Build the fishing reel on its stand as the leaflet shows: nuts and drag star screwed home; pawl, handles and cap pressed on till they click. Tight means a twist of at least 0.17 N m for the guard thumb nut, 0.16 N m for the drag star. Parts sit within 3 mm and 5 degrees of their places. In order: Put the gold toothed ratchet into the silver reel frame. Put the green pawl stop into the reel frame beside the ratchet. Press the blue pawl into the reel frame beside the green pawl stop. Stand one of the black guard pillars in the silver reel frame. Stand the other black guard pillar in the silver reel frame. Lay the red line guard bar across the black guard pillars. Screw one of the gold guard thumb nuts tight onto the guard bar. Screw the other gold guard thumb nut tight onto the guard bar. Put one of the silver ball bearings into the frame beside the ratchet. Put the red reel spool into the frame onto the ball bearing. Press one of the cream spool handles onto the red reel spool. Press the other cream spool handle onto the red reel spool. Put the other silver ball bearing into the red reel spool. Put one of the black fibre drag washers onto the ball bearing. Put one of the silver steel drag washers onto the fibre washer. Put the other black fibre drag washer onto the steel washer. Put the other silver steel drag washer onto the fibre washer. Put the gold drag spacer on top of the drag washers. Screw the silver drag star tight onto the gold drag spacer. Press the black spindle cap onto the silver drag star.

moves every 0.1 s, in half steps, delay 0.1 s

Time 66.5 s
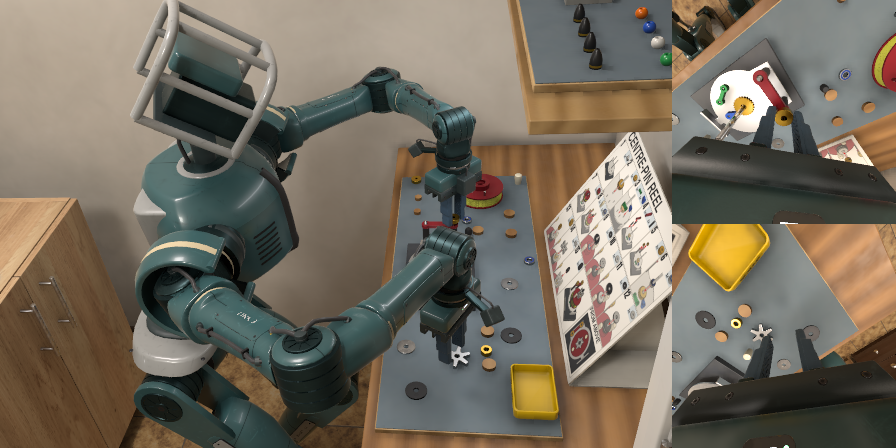C537 R522722450500600500439500421033e473660394 L534718534500600500582500557024e505676603

hold
hold
hold
hold
L500500500500454500500e497494505
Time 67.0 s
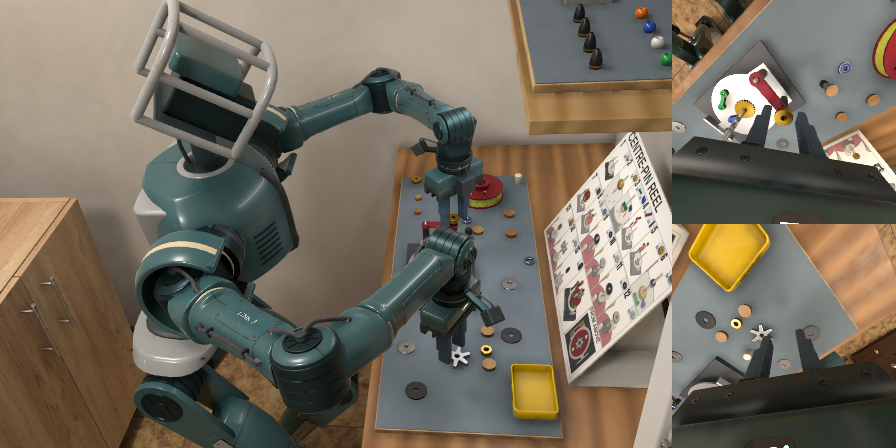C537 R522722450500600500439500421033e473660394 L534719534500600500585500552035e505676603

L500500500500408500500
L500500500500392500500
L500500500500392500500
L500500500500392500500e499496502
